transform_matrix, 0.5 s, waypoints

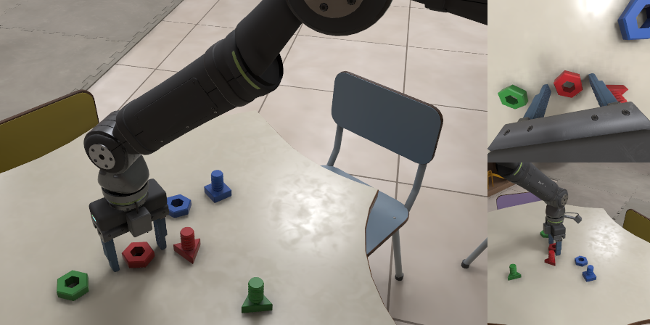R 576 453 536, 0 0 -100, 9 -100 0, 75. Camera -36 587 1172, 70 -39 -60, -49 -87 -1
matrix: 0.996 0.091 -0.001 0.576 0.091 -0.996 -0.001 0.453 -0.001 0.000 -1.000 0.536; gripper: 0.075

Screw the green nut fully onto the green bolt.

matrix: 0.999 0.047 0.015 0.576 0.047 -0.999 0.001 0.464 0.015 0.000 -1.000 0.593
